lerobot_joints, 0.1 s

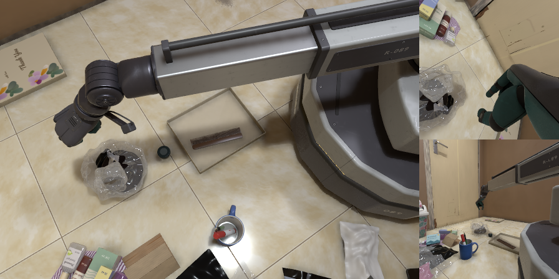R joints -23 86 270 1 -50 -35, 838 326 257, 20 -28 -94, 63 77 -10, 10, tips 15 26 122, 15 68 123, 7 36 86, -9 32 78, -18 32 71. Torso joints 14. Camera 486 564 946, 7 -39 -92, -98 -21 2
{"j1.pos": -22.7, "j2.pos": 86.0, "j3.pos": 269.7, "j4.pos": 0.9, "j5.pos": -50.0, "j6.pos": -35.4, "grip.pos": 11, "thumb_x.pos": 14.9, "thumb_y.pos": 26.5, "thumb_z.pos": 121.9, "index_x.pos": 14.9, "index_y.pos": 68.2, "index_z.pos": 122.9, "middle_x.pos": 6.7, "middle_y.pos": 35.6, "middle_z.pos": 86.2, "ring_x.pos": -8.8, "ring_y.pos": 31.7, "ring_z.pos": 78.4, "little_x.pos": -18.4, "little_y.pos": 31.9, "little_z.pos": 70.5, "t1.pos": 13.8}

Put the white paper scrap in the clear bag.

{"done": true}
